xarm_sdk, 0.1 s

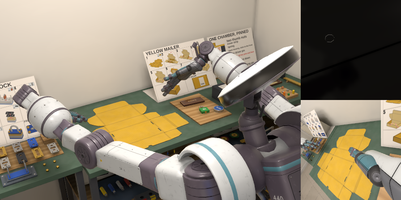R 867 -206 1054, -63 62 -46, 77 41 -50, 34, tips 73 128 92, 37 175 123, 6 190 126. L 924 395 967, -11 -2 -99, -26 97 1, 36, tips 73 -128 92, 38 -177 119, 6 -190 126. Base. Camera -561 690 1849, 80 -40 -45, -47 -88 -5
right.set_servo_cartesian([867.5, -206.1, 1054.4, -133.0, -47.3, 80.0])
right.set_gripper_position(242)
right.move_thumb(72.8, 127.9, 92.0)
right.move_index(36.9, 174.8, 123.0)
right.move_middle(6.3, 189.5, 125.8)
left.set_servo_cartesian([924.0, 395.0, 967.2, 179.2, -6.4, -164.8])
left.set_gripper_position(254)
left.move_thumb(72.7, -127.7, 91.6)
left.move_index(37.7, -177.5, 119.2)
left.move_middle(6.3, -189.9, 125.6)
base.move(0.0, 0.0, 0.0)

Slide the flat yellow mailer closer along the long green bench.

right.set_servo_cartesian([867.2, -205.0, 1018.2, -133.0, -47.2, 80.0])
right.set_gripper_position(243)
right.move_thumb(72.2, 128.2, 91.9)
right.move_index(37.4, 178.7, 118.0)
left.set_servo_cartesian([924.0, 395.0, 931.0, 179.5, -6.4, -164.8])
left.set_gripper_position(257)
left.move_index(37.7, -177.5, 119.1)
left.move_middle(6.3, -189.8, 125.6)
base.move(-0.1, 0.0, 0.0)
